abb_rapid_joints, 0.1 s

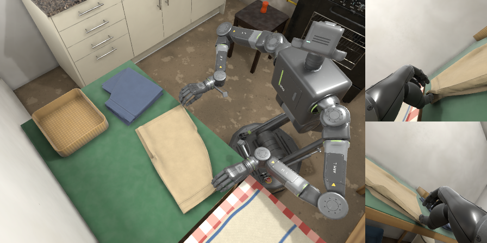R joints 57 64 -77 127 -30 -52 97, 537 -194 826, 72 14 -68, 67 14 73, 23, tips 15 28 124, 21 66 126, 4 66 125, -12 67 122, -28 69 109. L joints 65 59 -86 127 -25 -80 99, 547 252 828, 72 14 -68, -67 -14 -73, 27, tips 15 -26 124, 21 -68 125, 4 -68 125, -13 -68 122, -28 -70 109. Torso joints 178. Base. Camera 794 533 1871, -17 -51 -85, -95 32 0
T_ROB_R: MoveAbsJ [56.9,63.7,-76.6,126.9,-29.7,-51.8,96.6], vmax, fine, tool0;
T_ROB_R: g_MoveTo 23.1;
T_ROB_R: Set_thumb [15.0,27.8,124.5];
T_ROB_R: Set_index [20.7,65.8,125.5];
T_ROB_R: Set_middle [4.1,66.1,125.2];
T_ROB_R: Set_ring [-12.3,66.7,121.9];
T_ROB_R: Set_little [-27.8,68.6,109.3];
T_ROB_L: MoveAbsJ [65.2,59.4,-85.6,126.6,-25.2,-79.7,99.0], vmax, fine, tool0;
T_ROB_L: g_MoveTo 27.0;
T_ROB_L: Set_thumb [15.2,-26.0,124.3];
T_ROB_L: Set_index [21.2,-67.9,124.9];
T_ROB_L: Set_middle [4.3,-68.1,125.1];
T_ROB_L: Set_ring [-12.5,-68.2,121.5];
T_ROB_L: Set_little [-27.6,-70.2,109.4];
Set_torso [177.8];
Set_base [0.0,0.0,0.0];

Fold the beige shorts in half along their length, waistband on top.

T_ROB_R: MoveAbsJ [57.8,65.4,-78.4,129.1,-30.4,-53.0,97.6], vmax, fine, tool0;
T_ROB_R: g_MoveTo 28.8;
T_ROB_R: Set_thumb [15.0,25.8,124.5];
T_ROB_R: Set_index [20.7,67.9,125.5];
T_ROB_R: Set_middle [4.1,67.1,125.2];
T_ROB_R: Set_ring [-12.3,67.7,121.9];
T_ROB_R: Set_little [-27.8,69.6,109.3];
T_ROB_L: MoveAbsJ [64.9,59.8,-85.6,129.0,-25.5,-81.6,98.4], vmax, fine, tool0;
T_ROB_L: g_MoveTo 33.0;
T_ROB_L: Set_thumb [15.2,-23.0,124.3];
T_ROB_L: Set_index [21.2,-69.9,124.9];
T_ROB_L: Set_middle [4.3,-70.1,125.1];
T_ROB_L: Set_ring [-12.5,-71.2,121.5];
T_ROB_L: Set_little [-27.6,-72.3,109.4];
Set_torso [176.8];
Set_base [0.3,-0.2,0.0];
